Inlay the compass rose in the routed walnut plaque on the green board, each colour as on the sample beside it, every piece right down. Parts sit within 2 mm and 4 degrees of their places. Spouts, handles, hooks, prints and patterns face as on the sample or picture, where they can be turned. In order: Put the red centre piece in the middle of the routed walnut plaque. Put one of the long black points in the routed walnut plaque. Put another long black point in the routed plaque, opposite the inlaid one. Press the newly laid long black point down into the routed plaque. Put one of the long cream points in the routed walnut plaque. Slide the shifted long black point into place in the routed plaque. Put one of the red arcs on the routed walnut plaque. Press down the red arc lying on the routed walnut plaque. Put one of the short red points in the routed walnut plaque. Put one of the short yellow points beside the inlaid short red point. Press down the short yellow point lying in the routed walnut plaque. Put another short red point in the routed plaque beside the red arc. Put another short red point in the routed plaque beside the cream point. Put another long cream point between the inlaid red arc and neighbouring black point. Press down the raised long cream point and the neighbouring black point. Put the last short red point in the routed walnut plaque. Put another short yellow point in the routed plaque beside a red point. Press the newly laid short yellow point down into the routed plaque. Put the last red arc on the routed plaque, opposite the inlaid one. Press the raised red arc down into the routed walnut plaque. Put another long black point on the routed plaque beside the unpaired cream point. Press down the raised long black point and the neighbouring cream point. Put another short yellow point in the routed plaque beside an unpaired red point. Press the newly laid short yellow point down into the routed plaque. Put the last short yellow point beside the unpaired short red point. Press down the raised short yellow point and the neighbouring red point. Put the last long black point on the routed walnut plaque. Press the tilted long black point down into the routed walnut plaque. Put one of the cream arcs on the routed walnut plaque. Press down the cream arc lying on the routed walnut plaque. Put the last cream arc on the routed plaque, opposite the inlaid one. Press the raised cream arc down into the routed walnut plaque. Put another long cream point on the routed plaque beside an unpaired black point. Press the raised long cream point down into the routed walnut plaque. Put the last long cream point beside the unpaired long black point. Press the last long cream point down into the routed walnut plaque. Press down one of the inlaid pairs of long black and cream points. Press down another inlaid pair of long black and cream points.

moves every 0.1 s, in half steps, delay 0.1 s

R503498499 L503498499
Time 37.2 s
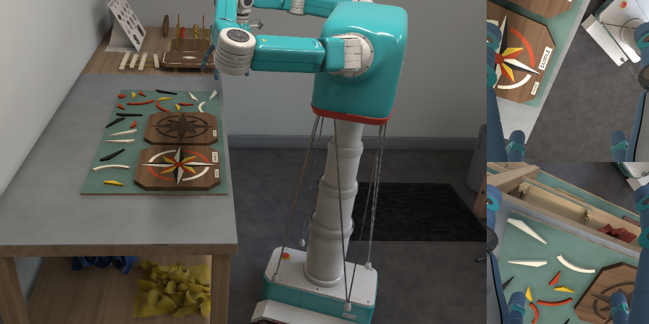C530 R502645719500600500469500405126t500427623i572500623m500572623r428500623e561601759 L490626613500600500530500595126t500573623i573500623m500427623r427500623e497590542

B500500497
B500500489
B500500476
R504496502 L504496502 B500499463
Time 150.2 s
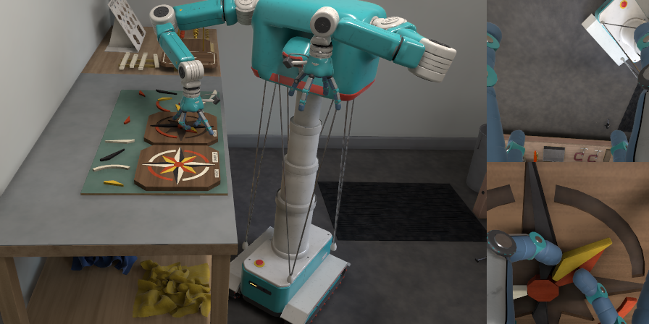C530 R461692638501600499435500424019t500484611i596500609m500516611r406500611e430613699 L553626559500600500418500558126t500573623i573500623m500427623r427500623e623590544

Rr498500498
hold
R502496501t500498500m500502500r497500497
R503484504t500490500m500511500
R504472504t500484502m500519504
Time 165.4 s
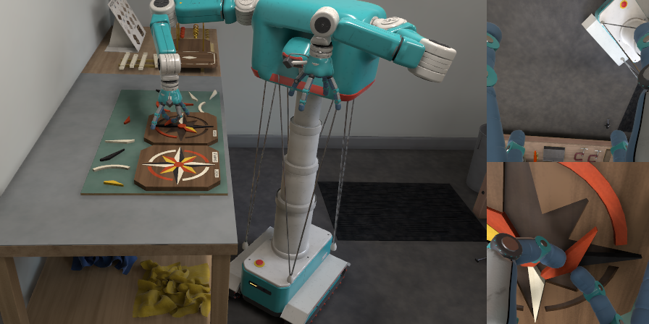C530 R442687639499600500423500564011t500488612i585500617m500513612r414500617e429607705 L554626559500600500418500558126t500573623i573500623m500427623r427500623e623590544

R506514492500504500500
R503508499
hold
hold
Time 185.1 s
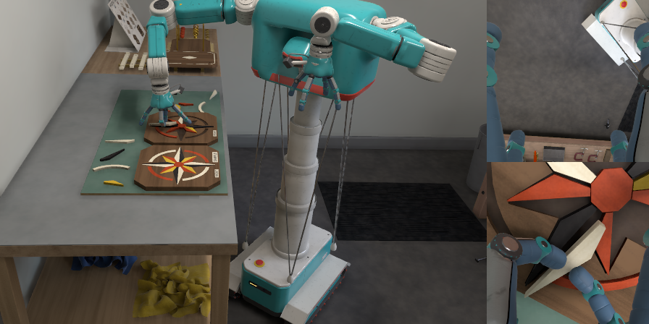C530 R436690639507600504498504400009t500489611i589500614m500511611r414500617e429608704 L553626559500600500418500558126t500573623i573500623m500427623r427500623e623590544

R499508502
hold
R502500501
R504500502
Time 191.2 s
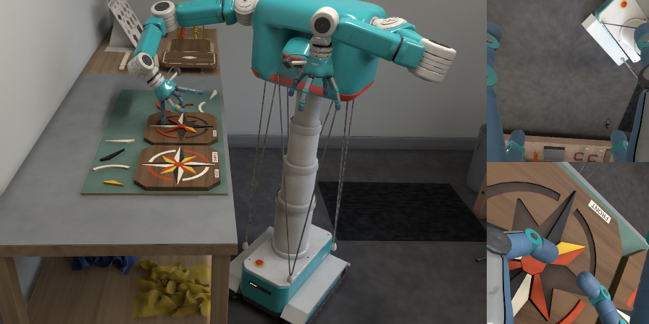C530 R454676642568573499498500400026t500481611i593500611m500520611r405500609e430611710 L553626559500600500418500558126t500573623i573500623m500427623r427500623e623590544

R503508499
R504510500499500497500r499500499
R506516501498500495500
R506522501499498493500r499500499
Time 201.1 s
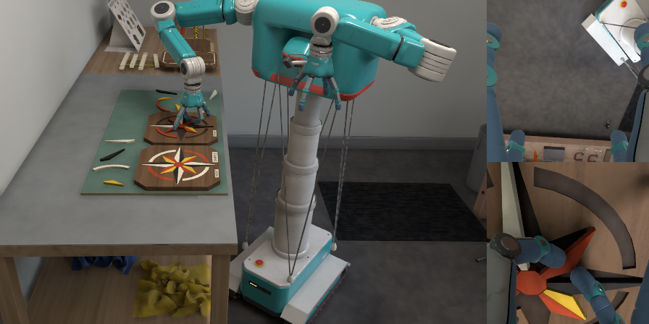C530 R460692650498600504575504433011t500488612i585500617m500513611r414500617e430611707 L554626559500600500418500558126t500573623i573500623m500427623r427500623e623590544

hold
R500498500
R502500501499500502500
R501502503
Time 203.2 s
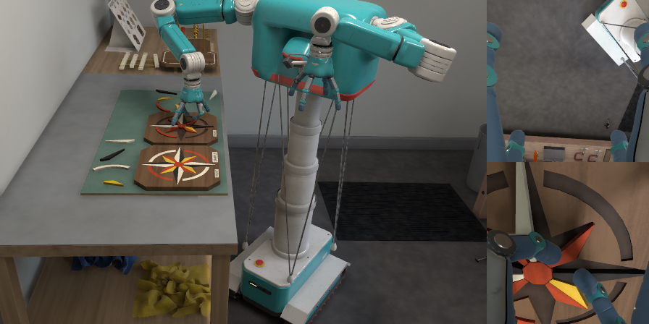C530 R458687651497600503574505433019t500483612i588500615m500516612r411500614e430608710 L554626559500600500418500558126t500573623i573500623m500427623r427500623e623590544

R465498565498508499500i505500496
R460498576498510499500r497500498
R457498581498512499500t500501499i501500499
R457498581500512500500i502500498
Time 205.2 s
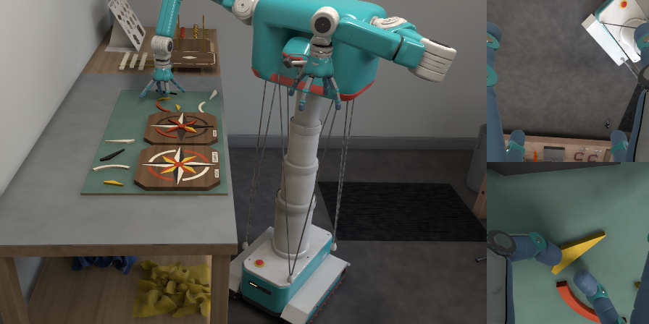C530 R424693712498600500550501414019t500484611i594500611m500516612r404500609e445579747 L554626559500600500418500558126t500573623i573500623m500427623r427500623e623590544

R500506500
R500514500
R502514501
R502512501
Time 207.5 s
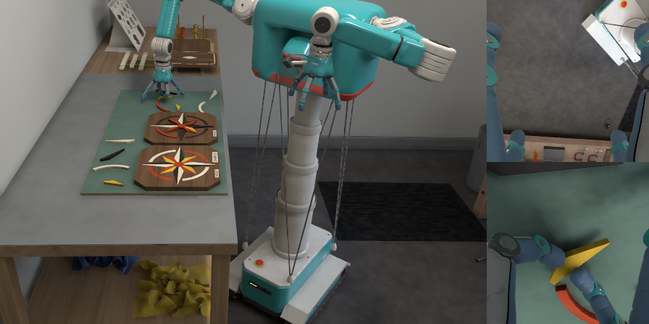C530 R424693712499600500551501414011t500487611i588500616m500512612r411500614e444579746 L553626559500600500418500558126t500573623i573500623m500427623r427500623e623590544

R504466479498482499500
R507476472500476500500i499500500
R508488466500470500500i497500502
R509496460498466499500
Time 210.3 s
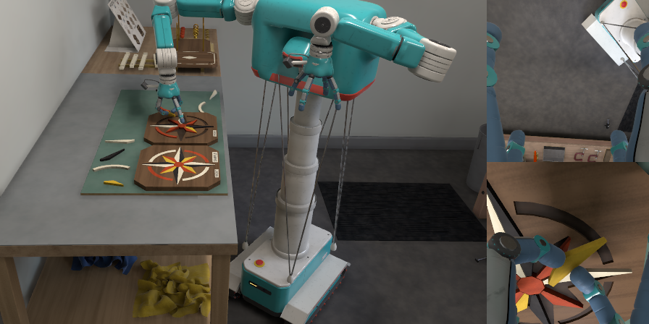C530 R439687654502600502576497565011t500487611i586500617m500512612r415500617e430601717 L553626559500600500418500558126t500573623i573500623m500427623r427500623e623590544

R504508482500484500500
R503512490500488500500
R504516497
R503512499
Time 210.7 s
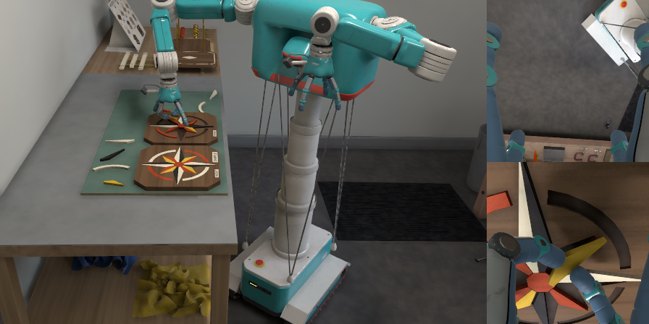C530 R440688649502600502566497575011t500487611i586500617m500512612r415500617e429603712 L553626559500600500418500558126t500573623i573500623m500427623r427500623e623590544

hold
hold
hold
R502502501503498499500
R502508501504498500500
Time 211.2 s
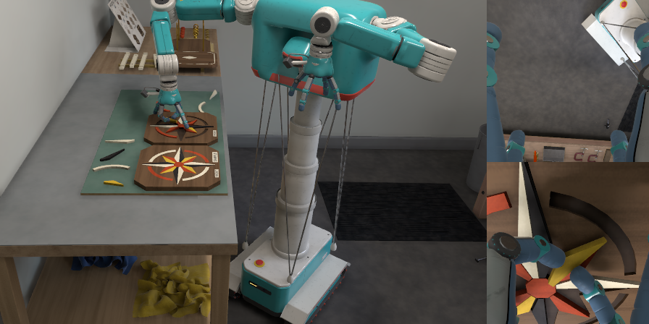C530 R440690649502600502565497576011t500487611i586500617m500512612r415500617e429604711 L554626559500600500418500558126t500573623i573500623m500427623r427500623e623590544

R501506498
R502502501
R504500500
R510500498
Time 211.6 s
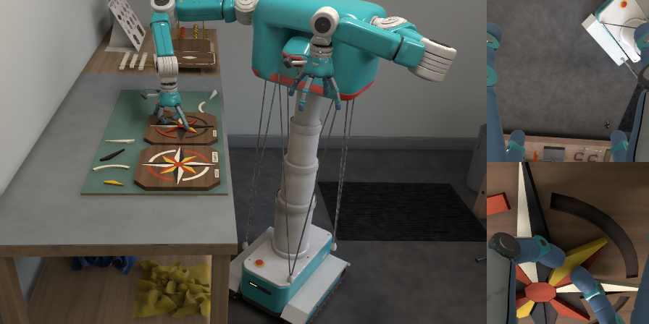C530 R441691649503600504565495576011t500487611i586500617m500512612r414500617e429605710 L554626559500600500418500558126t500573623i573500623m500427623r427500623e623590544

R511500496
R510500498502500501500
hold
R504502502
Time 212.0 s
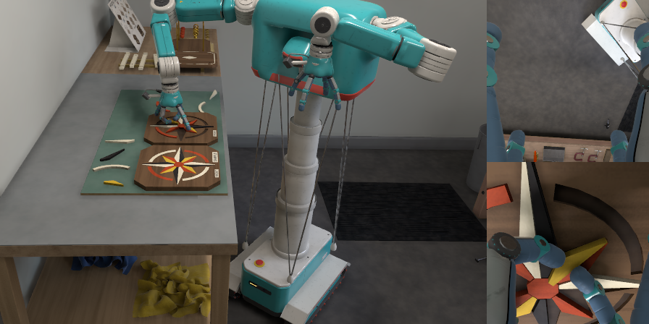C530 R442692648503600504565495576011t500487611i586500617m500512612r414500617e429605710 L554626559500600500418500558126t500573623i573500623m500427623r427500623e623590544

R502506501
R502508501
hold
hold
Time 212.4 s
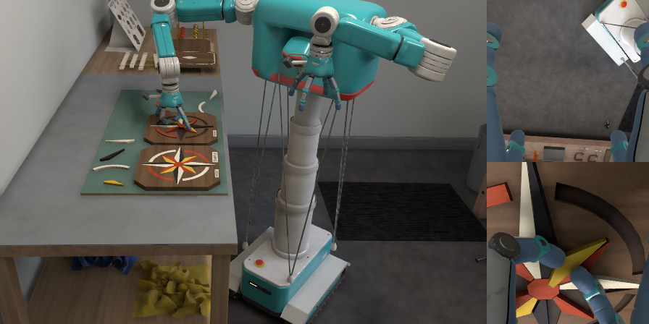C530 R442692648503600504565495576011t500487611i586500617m500512611r413500616e429606709 L554626559499600500418500558126t500573623i573500623m500427623r427500623e623590544

hold
hold
hold
hold
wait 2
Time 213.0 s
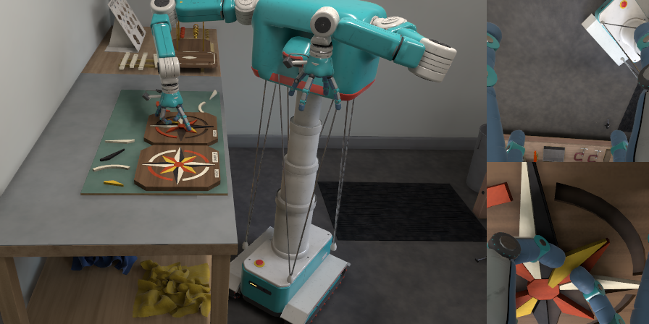C530 R442692648503600503565495576011t500487611i586500617m500512611r413500616e429606710 L554626559499600500418500558126t500573623i573500623m500427623r427500623e623590544

hold
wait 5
R503498504
R501492503
R496494504498500508500
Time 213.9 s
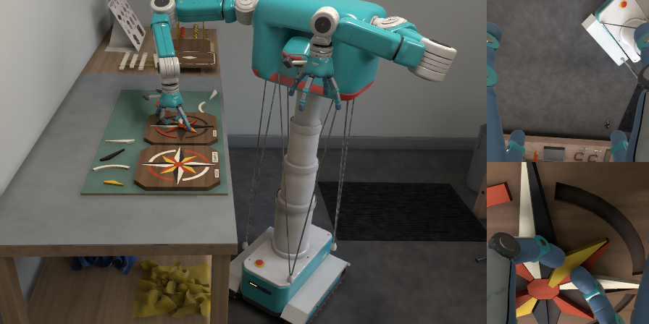C530 R442692648503600504565495576011t500487611i586500617m500512611r413500616e429606710 L554626559500600500418500558126t500573623i573500623m500427623r427500623e623590544

R489496508495498511500
R492498507496500507500i499500500m500496498r501500500
R496500503498500504500
Rm500497499
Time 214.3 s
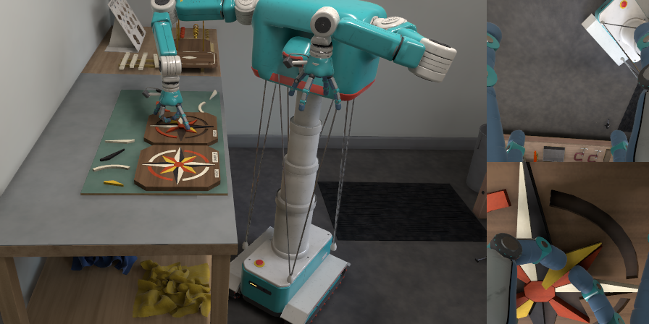C530 R441691649498600501565500576007t500490610i585500617m500510610r413500616e430605711 L554626559499600500418500558126t500573623i573500623m500427623r427500623e623590544

R500502500r502500501
R503502499
R506502496
R509500496
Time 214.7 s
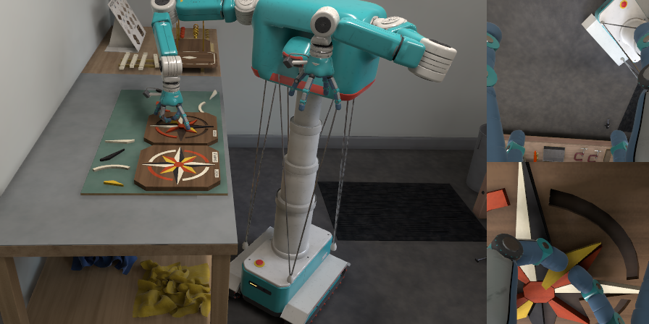C530 R441691649498600501564501576006t500490610i585500617m500510610r413500615e430605712 L554626559499600500418500558126t500573623i573500623m500427623r427500623e623590544

R509500496
Rt500501500
R503502499
R503506499m500498499
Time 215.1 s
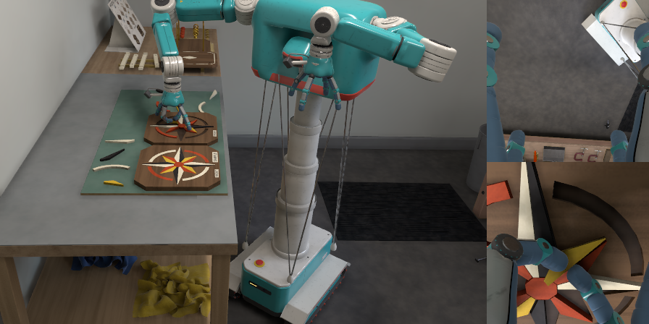C530 R442692648498600500565501576005t500490610i585500617m500509610r414500616e430605711 L554626559500600500418500558126t500573623i573500623m500427623r427500623e623590544

R503508499m500497499
hold
hold
hold
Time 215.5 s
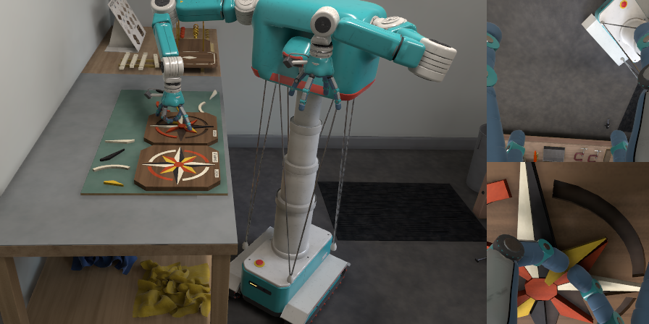C530 R442692648499600500565501576004t500491609i585500617m500509611r413500615e430605711 L554626559499600500418500558126t500573623i573500623m500427623r427500623e623590544

Ri501500500m500498498r501500501
Rt500497501i505500497m500501499r499500500
Rt500494501i507500495m500505500r493500495
R500504500t500493502i509500493m500507501r495500497
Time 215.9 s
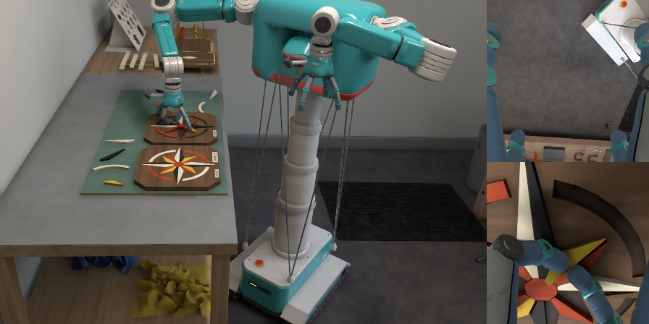C530 R442692648499600500565501576005t500491609i586500616m500509610r411500614e430606711 L554626559499600500418500558126t500573623i573500623m500427623r427500623e623590544

Rt500495501r496500496
R502500501r496500496
Ri503500498m500503501r496500497
Rt500498501m500503501
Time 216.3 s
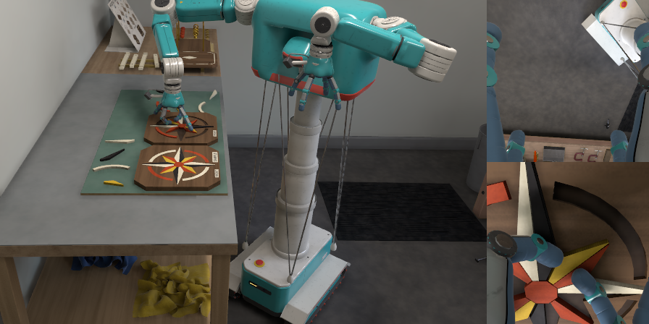C530 R442693648498600500564501576016t500485610i594500610m500514610r405500609e430606711 L554626559499600500418500558126t500573623i573500623m500427623r427500623e623590544

Rm500503502r499500500
Rm500503502r501500501
Rt500498502m500503502r502500502
R502494501t500493502m500508502
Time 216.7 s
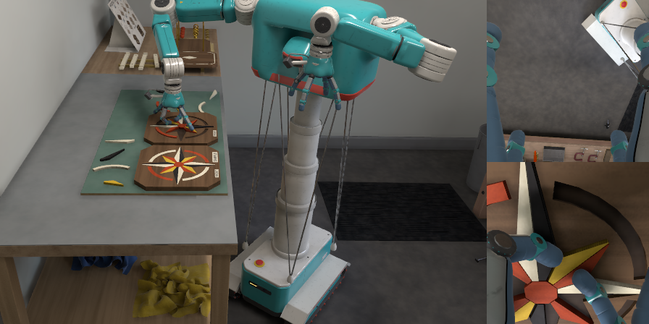C530 R442693648498600501564501577017t500485610i596500608m500515610r402500607e430606711 L554626559499600500418500558126t500573623i573500623m500427623r427500623e623590544

R502486501t500492502m500509502r501500501
R491476509504500504500m500506501r499500499
R473470522513500515500t500500499m500501500r499500499
R463468533520500523500m500498499
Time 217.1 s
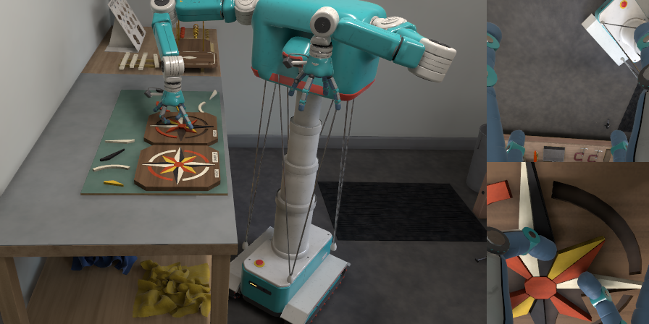C530 R442690649496600502564501577031t500478612i596500609m500522612r404500609e429604711 L553626559500600500418500558126t500573623i573500623m500427623r427500623e623590544

R460468536523502525500t500503499
R462468535524502528500
R467470530526500529500m500499500
R472470524526500529500
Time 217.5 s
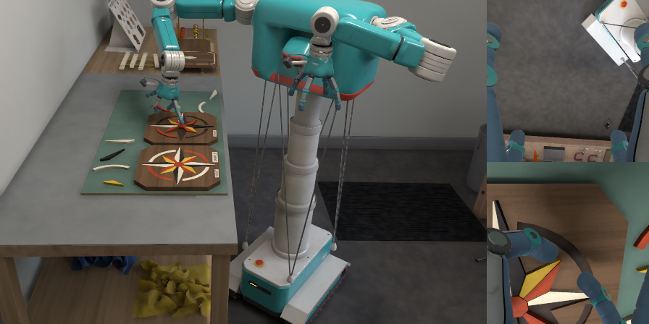C530 R432684657478596518565501576027t500480611i596500609m500521611r405500609e429601710 L553626559500600500418500558126t500573623i573500623m500427623r427500623e623590544

R477472520526500529500
R484476514522500527500
R493484510521500524500
R498494504514500516500
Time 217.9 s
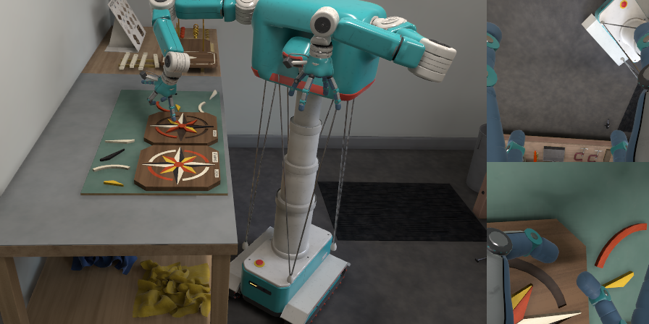C530 R427678661458584535565500576026t500481611i596500609m500520611r405500609e429601704 L553626559500600500418500558126t500573623i573500623m500427623r427500623e623590544

R499504502507500508500
R499508502
R500508504501500503500
R500512504503500504500
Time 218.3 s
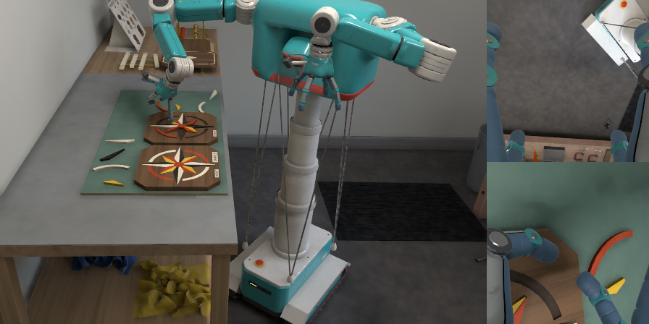C530 R426678662452577541565500576026t500481611i596500609m500520611r405500609e429603700 L554626559500600500418500558126t500573623i573500623m500427623r427500623e623590544

R497520505
R497524505505500503500r497500497
hold
hold
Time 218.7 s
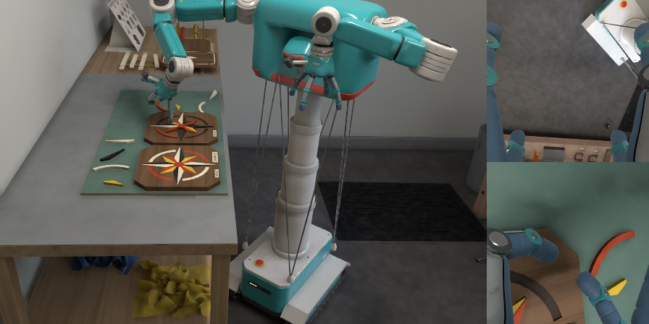C530 R426678662452578540565501576026t500481611i596500609m500520611r404500609e429603701 L554626559499600500418500558126t500573623i573500623m500427623r427500623e623590544

R500520504
hold
hold
Rr497500497
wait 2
Rr497500496
R500518504r497500496
R503508504507502508500r497500496
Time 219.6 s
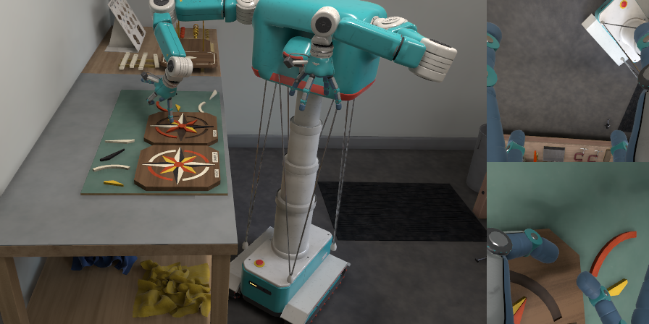C530 R425678662453579539565501576026t500481611i596500609m500520611r404500609e429603702 L554626559499600500418500558126t500573623i573500623m500427623r427500623e623590544

R504494500504502504500r497500496
R503490499498500495500r496500495
R502490501486500484500t500501500m500498500r498500496
R502490510479502476500t500505500m500495500r499500499
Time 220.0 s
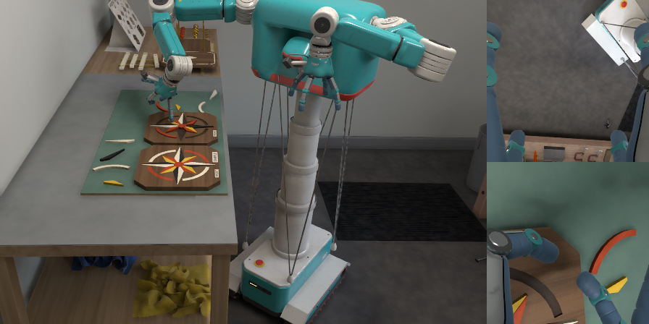C530 R426678662455581538565500576026t500481611i596500609m500520611r405500609e429602703 L553626559500600500418500558126t500573623i573500623m500427623r427500623e623590544

R499488515477504475500m500495500
R496498530477508475500t500504500m500495500
R495510547477512475500t500502498m500495497r499500499
R495516564476516477500t500499500m500499500r498500498
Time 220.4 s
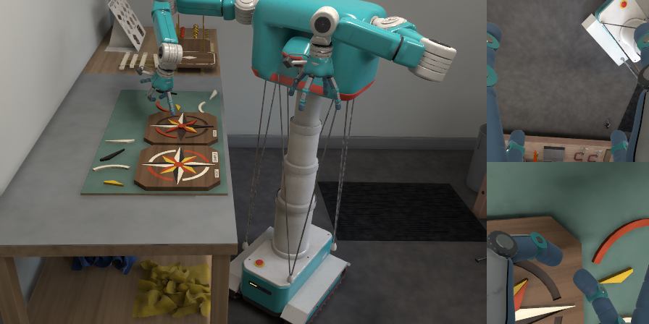C530 R426677665473593525568500574017t500485611i596500609m500516611r406500610e430596716 L553626559500600500418500558126t500573623i573500623m500427623r427500623e623590544

R495520578475522479500t500502498m500495497r498500498
R495526576475522479500t500507496i497500503m500489493r501500500
R496532567475518479500t500510493i494500505m500485489r503500503
R496538554478514482500t500499503i500500499m500503503r497500497
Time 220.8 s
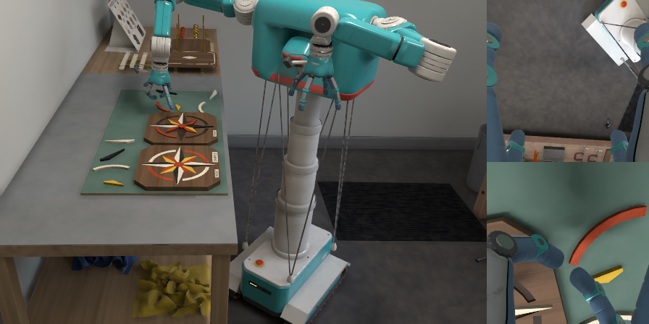C530 R425682680492599509578500563009t500488609i596500609m500510608r407500611e436588734 L554626559500600500418500558126t500573623i573500623m500427623r427500623e623590544

R496540538479510487500i502500498r494500495
R497534523487506491500t500494505r495500496
R500522513495504497500
R502512505t500499500
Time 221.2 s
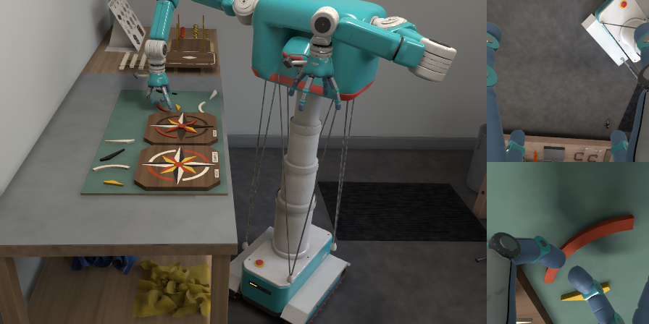C530 R424691688504600495582500557010t500487611i595500609m500511610r404500609e439586740 L554626559500600500418500558126t500573623i573500623m500427623r427500623e623590544

hold
Rm500501500
hold
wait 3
R500498500
